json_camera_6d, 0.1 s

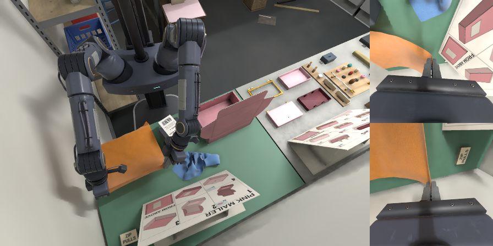R -319 281 752, -10 71 70, 41 67 -62, 2. L -81 179 799, -41 74 53, 41 67 -62, 2. Base. Camera 1754, -3 -45 -89
{"right": {"position": [-0.319, 0.281, 0.752], "rotation": [0.908, -0.219, 0.358, 0.407, 0.669, -0.622], "gripper": 0.002}, "left": {"position": [-0.081, 0.179, 0.799], "rotation": [0.813, 0.033, 0.581, 0.414, 0.669, -0.617], "gripper": 0.002}, "base": [0.000, 0.000, 0.000]}

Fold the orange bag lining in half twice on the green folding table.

{"right": {"position": [-0.319, 0.280, 0.752], "rotation": [0.908, -0.219, 0.358, 0.407, 0.666, -0.625], "gripper": 0.004}, "left": {"position": [-0.081, 0.179, 0.798], "rotation": [0.813, 0.033, 0.581, 0.414, 0.668, -0.618], "gripper": 0.004}, "base": [0.000, 0.000, 0.000]}
